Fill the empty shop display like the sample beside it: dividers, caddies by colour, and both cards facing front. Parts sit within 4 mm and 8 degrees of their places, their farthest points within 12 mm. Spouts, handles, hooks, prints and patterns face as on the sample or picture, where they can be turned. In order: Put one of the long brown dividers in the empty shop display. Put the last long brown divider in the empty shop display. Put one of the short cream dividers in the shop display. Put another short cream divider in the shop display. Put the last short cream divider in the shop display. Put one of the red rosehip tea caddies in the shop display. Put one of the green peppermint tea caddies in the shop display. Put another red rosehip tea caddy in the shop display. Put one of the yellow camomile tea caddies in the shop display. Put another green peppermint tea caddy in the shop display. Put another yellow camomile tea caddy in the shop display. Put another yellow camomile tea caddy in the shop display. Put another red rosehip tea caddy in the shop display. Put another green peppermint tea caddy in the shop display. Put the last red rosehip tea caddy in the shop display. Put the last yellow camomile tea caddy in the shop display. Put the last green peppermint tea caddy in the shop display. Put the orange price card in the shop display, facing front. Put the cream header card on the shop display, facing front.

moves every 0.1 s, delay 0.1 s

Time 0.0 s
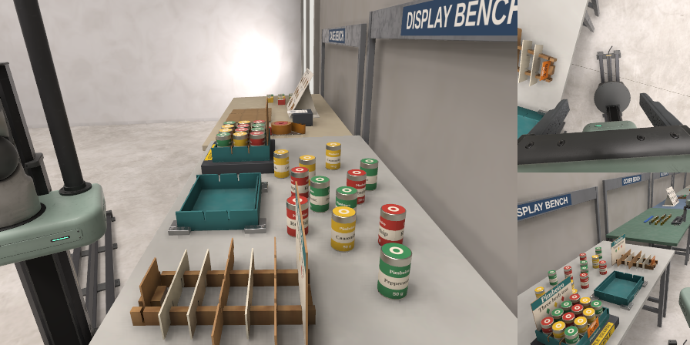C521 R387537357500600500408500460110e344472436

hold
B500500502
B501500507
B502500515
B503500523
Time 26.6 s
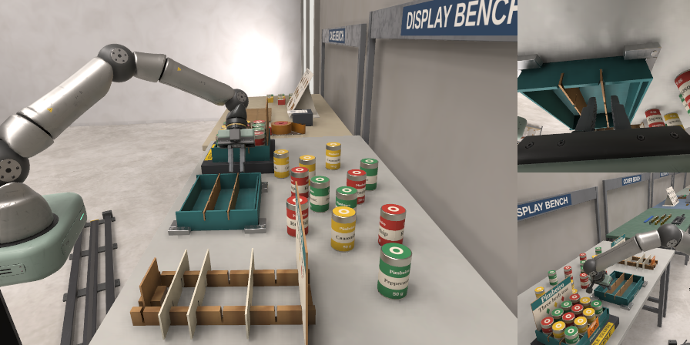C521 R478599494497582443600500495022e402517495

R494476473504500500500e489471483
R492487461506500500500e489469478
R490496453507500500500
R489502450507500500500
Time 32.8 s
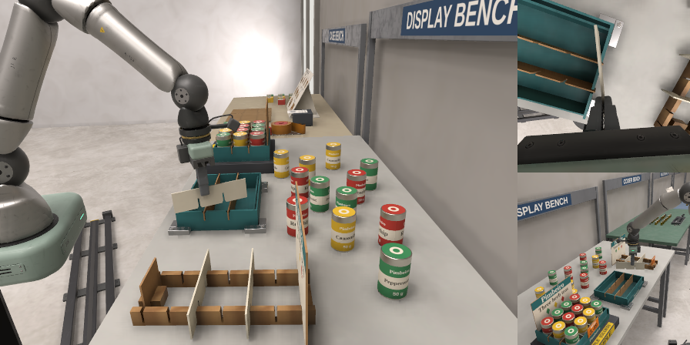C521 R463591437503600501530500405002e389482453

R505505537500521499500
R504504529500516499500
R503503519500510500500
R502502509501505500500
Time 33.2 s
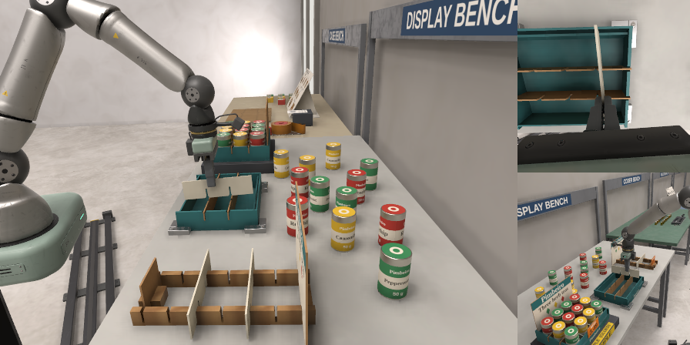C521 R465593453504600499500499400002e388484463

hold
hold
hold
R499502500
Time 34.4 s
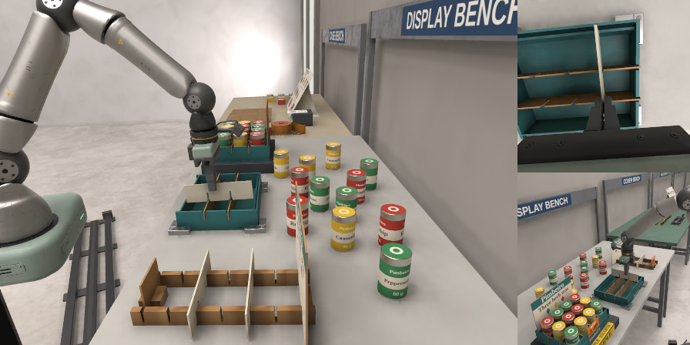C521 R465598456504600500495500400002e390486465

R499505500
R500505499500500501500
R500507500
R500507500500500502500
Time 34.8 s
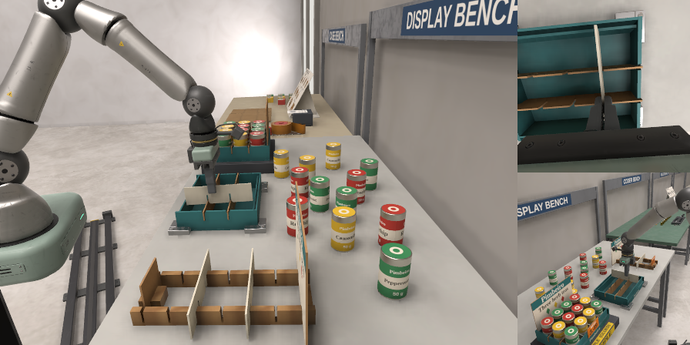C521 R464600456504600500495500400002e391487465

R500507500
R501507500500500502500
R501507500
R500507500
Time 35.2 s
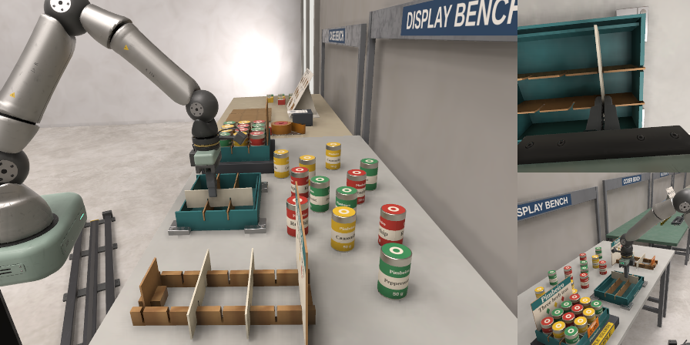C521 R465602456501600500495500400002e393488466

R500506500500500501500
R500506500
R500507500
R500507499
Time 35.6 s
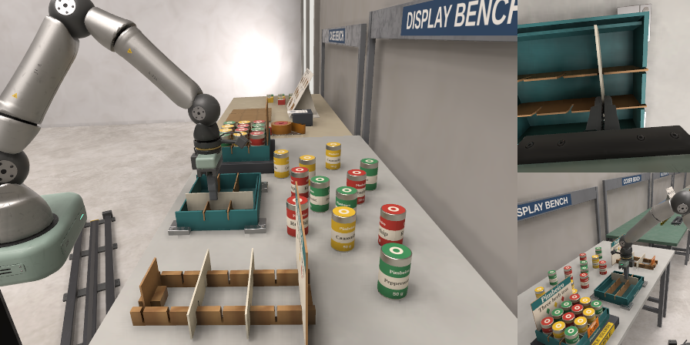C521 R465605456500600500495500400002e395490467

R500507499
R500507500
R500506500
R500506500
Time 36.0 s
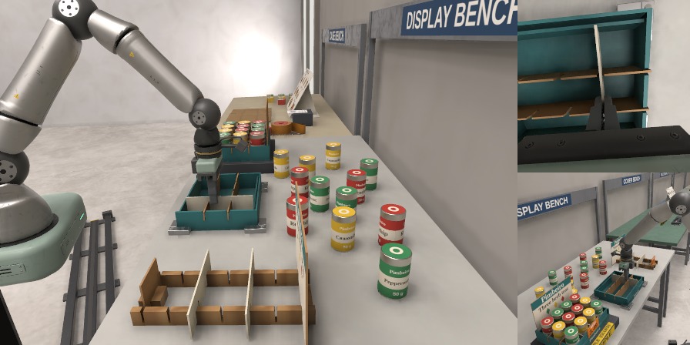C521 R465607456500600500495500400002e396491467

R500507500
hold
hold
hold
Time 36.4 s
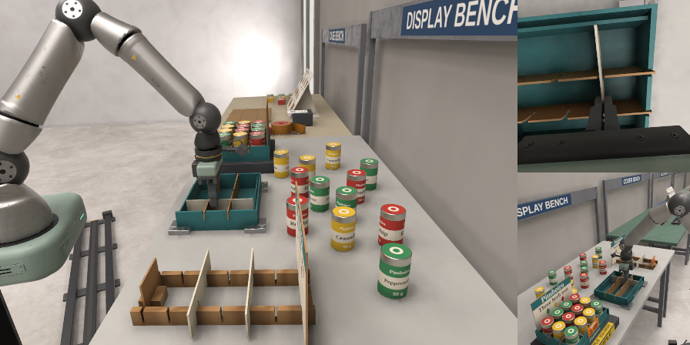C521 R465609456500600500495500400002e397491468

R501501500500500500520
hold
hold
hold
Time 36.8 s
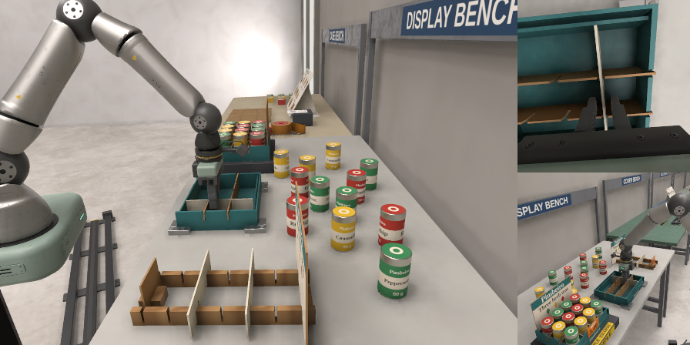C521 R465610456500600500495500400022e398492468

R500498500
R500494500
R500488500
R500477499e487492499
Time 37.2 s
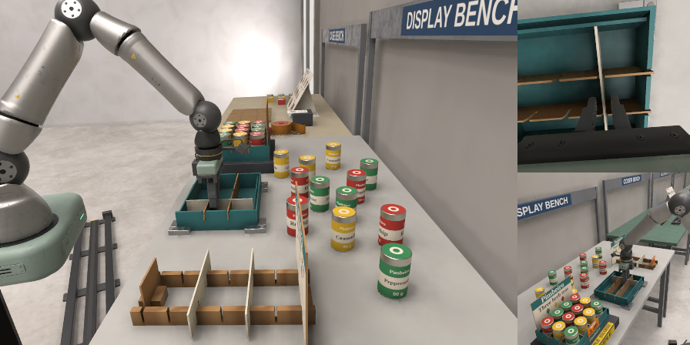C521 R465608456500600500495500400022e397491467

R500468496500498500500
R499466490500494500500
R500472481500490500500
R500483471500485500500
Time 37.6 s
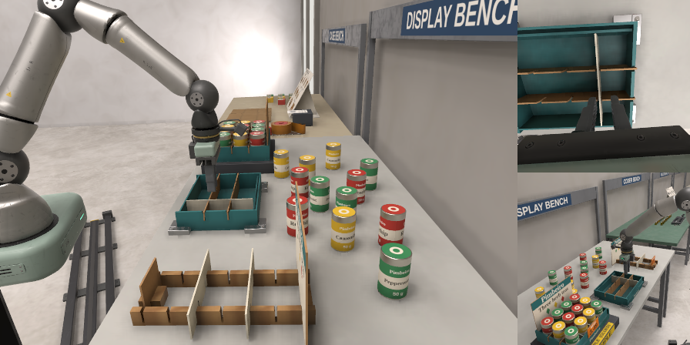C521 R465594452500600500502500400022e391486464

R500493463499480501500
R500499457499477501500
R500502455500476500500
R500503454500475500500
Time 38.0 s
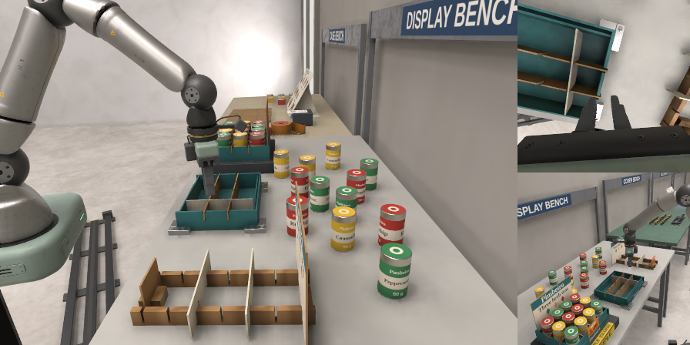C521 R465592436500600500532500405022e391483455

R500503455500475500500
R500503456500476500500e510502481
R499502455500476500500e510502481
R500502455500475500500e510503479
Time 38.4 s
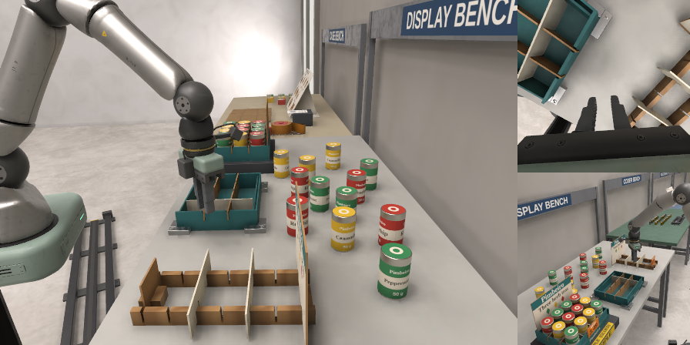C521 R466593416500600500565500424022e396484445

R500503454500475500500
R500503455500475500500
R499503455500475500500
R500502455499476499500
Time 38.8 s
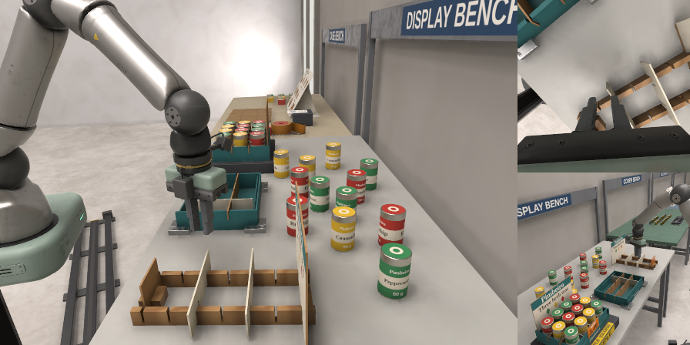C521 R467594395500600500589501454022e401485435

R500503457499477499500
R500502461500478500500
R500502467500482500500
R499502478500488500500
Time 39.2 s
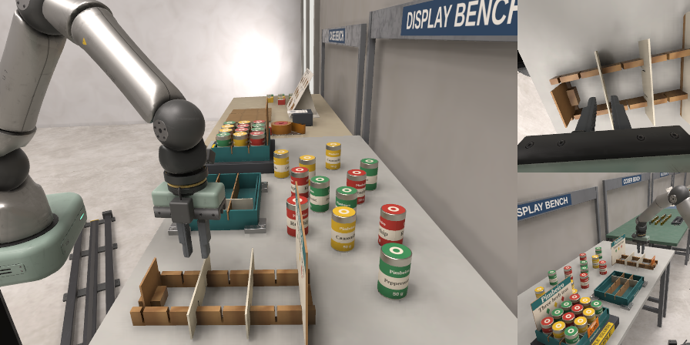C521 R467595377500600500599500486022e405488424

R500501488500493500500
R500500494
hold
hold
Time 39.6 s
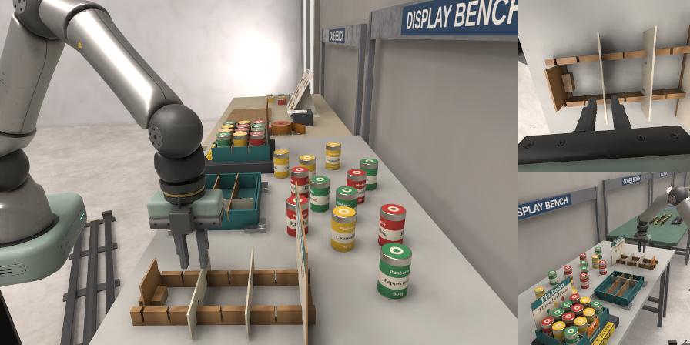C521 R467595372500600500600500495022e406490419

hold
R501507501
R501516501e508506502
R501525501500499500500
R500528500
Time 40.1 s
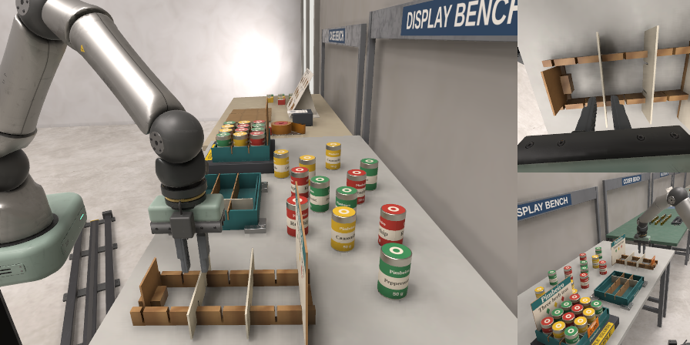C521 R467599372500600500600500495022e408491419

R499523499
R500515500
hold
R500501500
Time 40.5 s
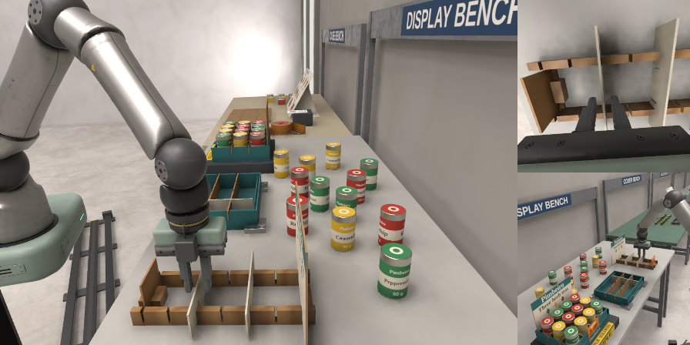C521 R467609372500600500600500496022e412495418

R500500500500500500478
hold
hold
hold
hold
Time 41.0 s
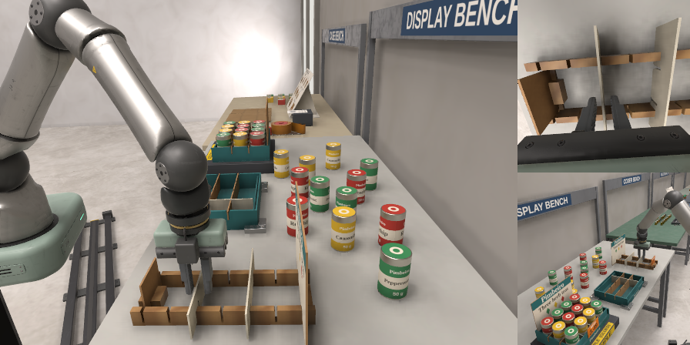C521 R467609372500600500600500496022e412495418

hold
hold
hold
R500497500
R500494500
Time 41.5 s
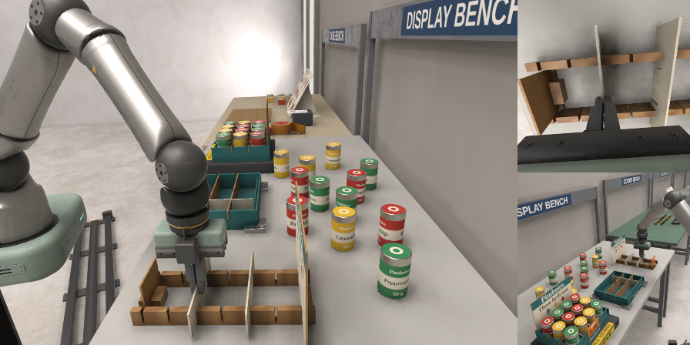C521 R467609372500600500600500496002e412495418

R500486500
R500479501
R501473505500502500500
R501470510500505500500
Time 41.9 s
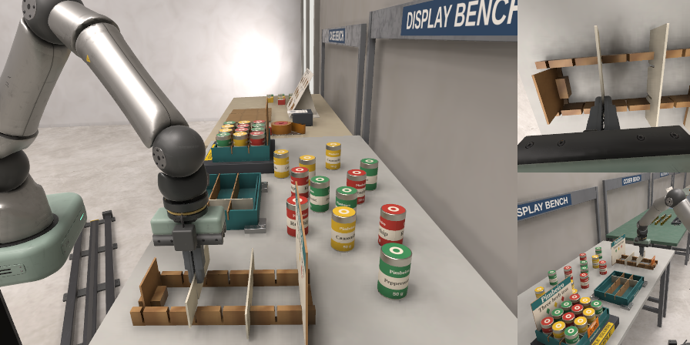C521 R467602373500600500600500496002e410493419

R500475519500509500500
R500483527500513500500
R501491534500516500500e492492522
R501497538501517500500e494494523
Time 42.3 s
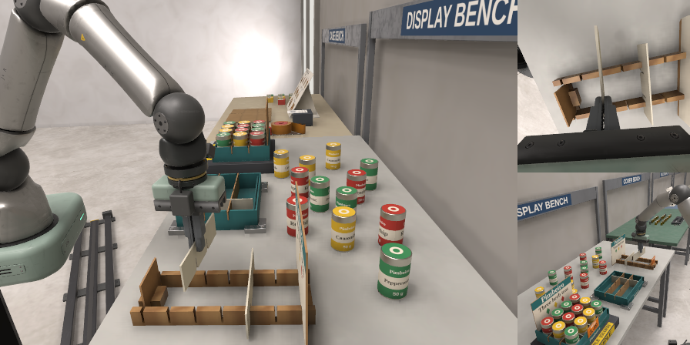C521 R467592382500600500598500480002e403487425

R501500541501518500500
R501501541501519500500
R501500540501518500500
R501500540501518500500
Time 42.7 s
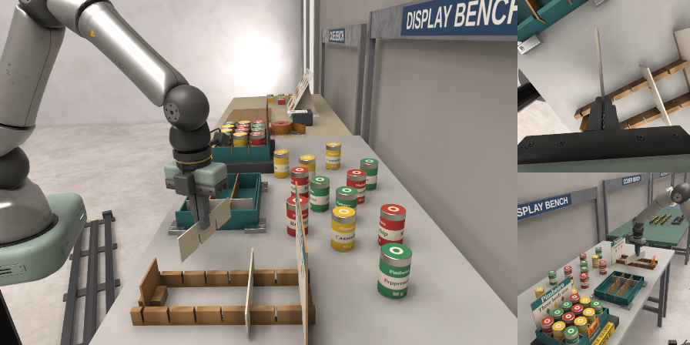C521 R467592400501600501588500453002e400485434

R501500540500519500500
R500500540500519500500
R501500540501518500500
R501500540501518500500
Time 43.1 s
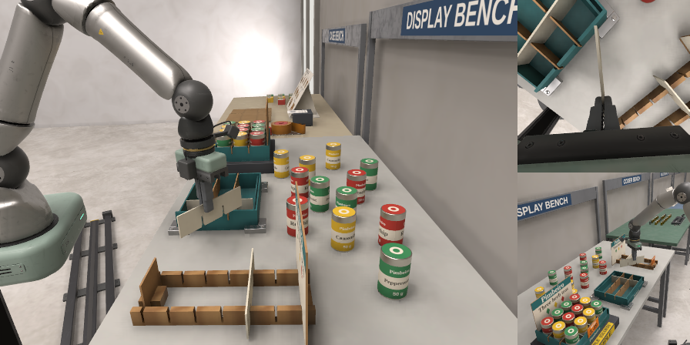C521 R467592418501600501572500430002e396483442

R501500540501519500500e493500521
R501500541500519499500
R501501541500518499500
R501500539501518500500
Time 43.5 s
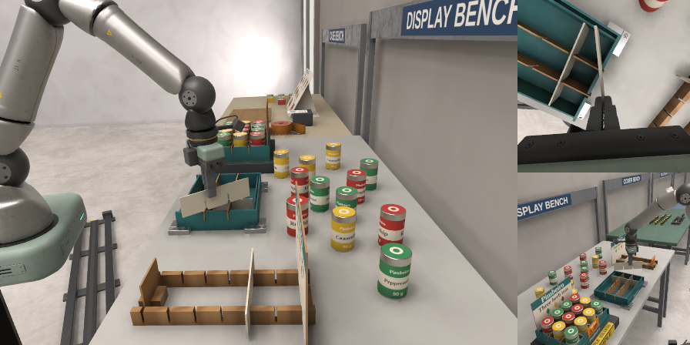C521 R467592436502600501549500413002e392483451

R501500539501519500500
R501501540500519499500
R501501541500518499500
R501502540500518499500
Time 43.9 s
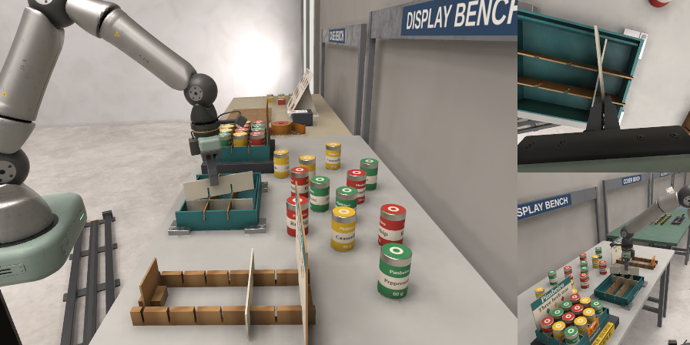C521 R466592454504600501522500403002e389484459

R501503536500517500500
R500504530501514500500e498507521
R501503520501510499500e498505515
R500503513500506499500
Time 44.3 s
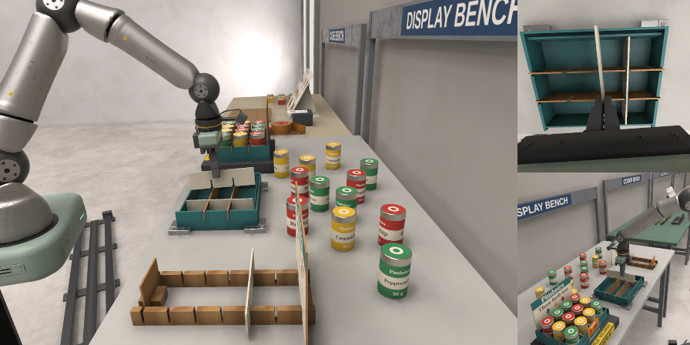C521 R466594469504600500499500400002e387486468

R500501505500503500500
hold
R500500500
hold
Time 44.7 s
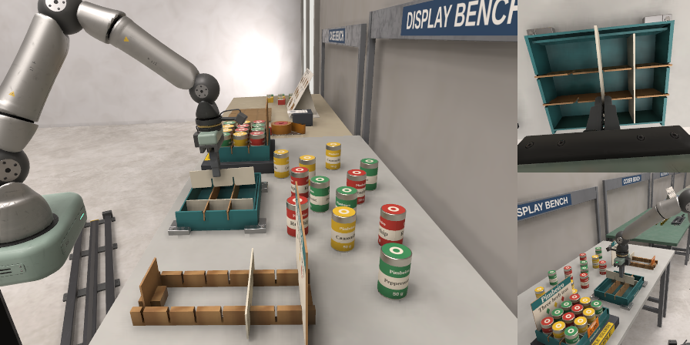C521 R466594471504600500495500400002e387487470

R500501500
R500503499
R500505500
R500505500
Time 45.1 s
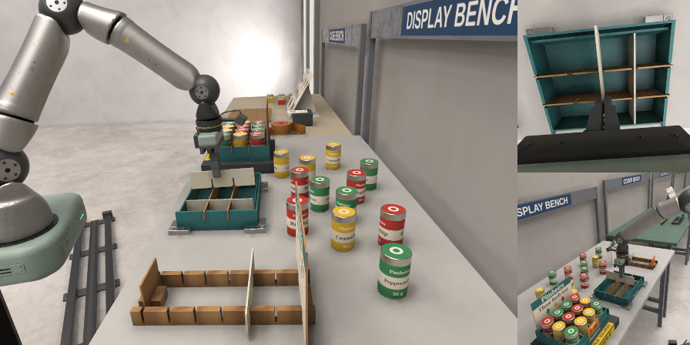C521 R466595471504600500495500400002e387487470

R500505500
R500505500
R498505500
R497505500
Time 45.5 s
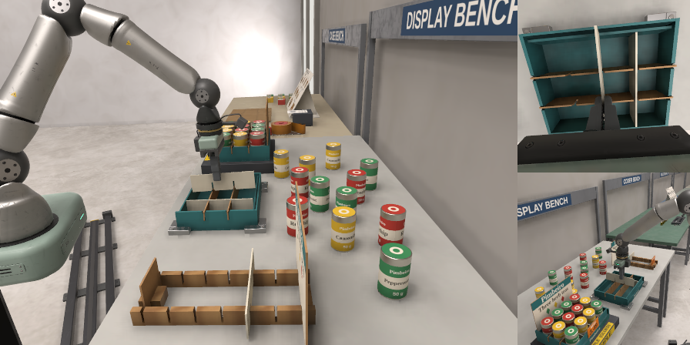C521 R466597471504600500495500400002e388488471

R497505501
R499505501
R500505500
R500505500500500501500
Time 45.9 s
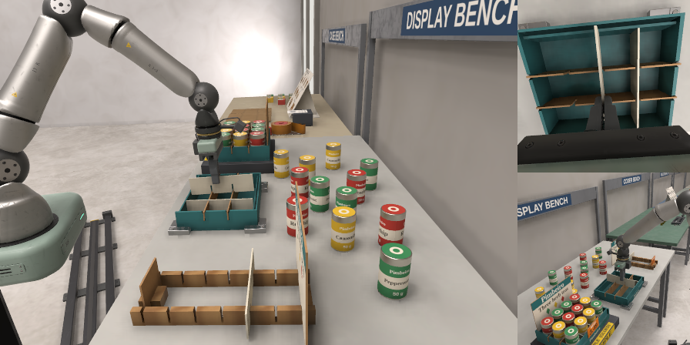C521 R465599471505600500495500400002e389488471

R499506500
R500507500500500502500
R501507500500500502500
R501507500500500502500
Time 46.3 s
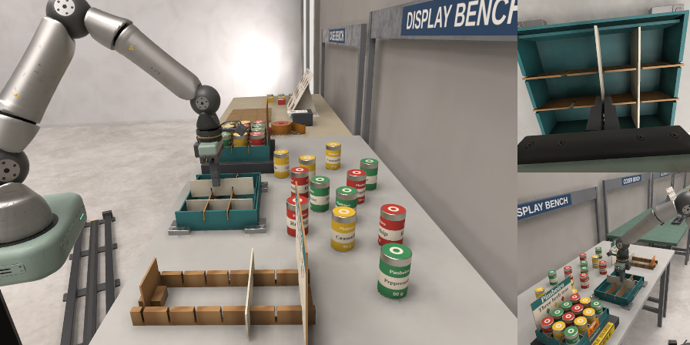C521 R465602471502600500495500400002e390489472

R501506500
R501507500500499501500
R501507500
R500507500
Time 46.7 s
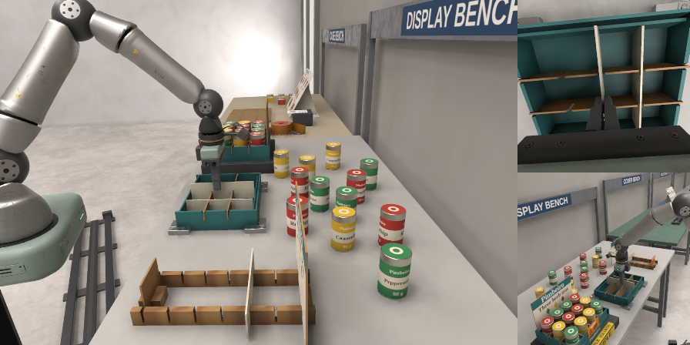C521 R466604471501600500496500400002e392491472

R500506500
R500506499
R501507500500501501500
R501507500
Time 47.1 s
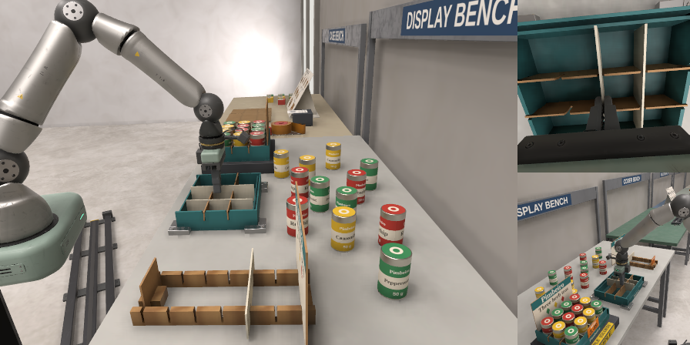C521 R465606471501600500496500400002e394492473

R500507500
R500507499
R500507499
R500506500
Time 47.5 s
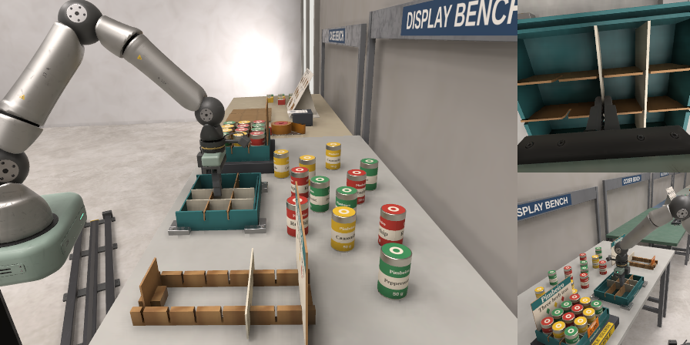C521 R466609471500600500495500400002e395493474

hold
hold
R500500500
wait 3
R500500500500500500520
hold
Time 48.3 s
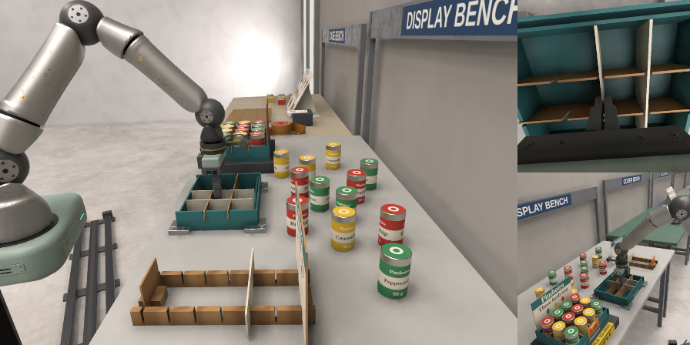C521 R465610471500600500495500400002e395494474

hold
hold
hold
R501497500
R501493499
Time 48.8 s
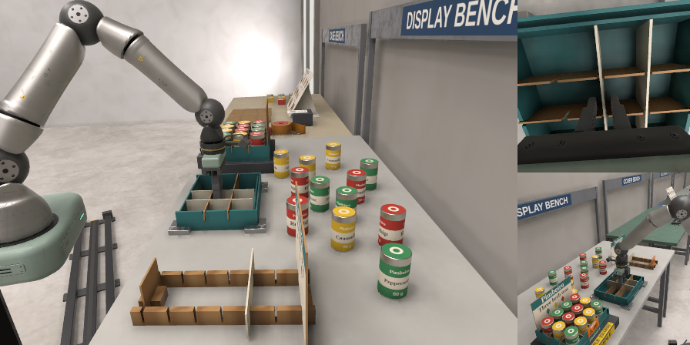C521 R465609471500600500495500400022e395494474

R500483499
R500472499500499500500
R501467495500497500500
R502468489500495500500
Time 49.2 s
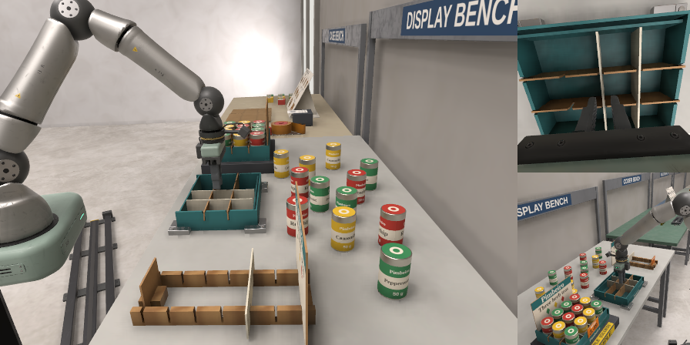C521 R466600470500600500496500400022e392490472

R504476479500491500500
R506486471500487500500
R507495465500484500500
R508500461500482500500
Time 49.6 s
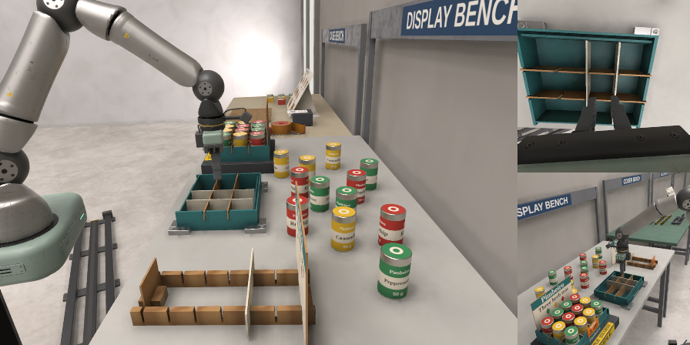C521 R468591460501600500512500401022e390486464

R508502459499482500500e513502486
R509503460499482500500
R508502460500482500500
R509502459500482500500
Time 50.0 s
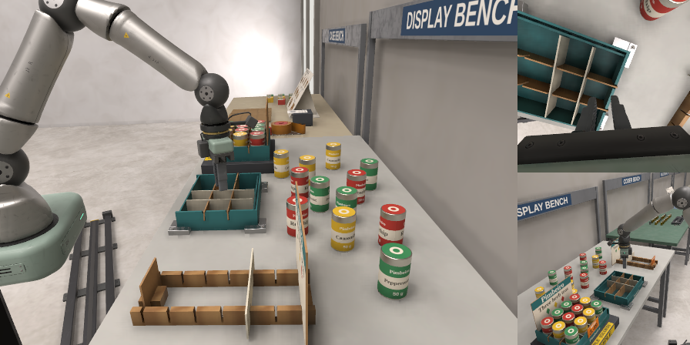C521 R472592443500600500539500408022e395486457

R509502459500482500500
R508502460500482500500
R508502459500482500500
R508502460500482500500
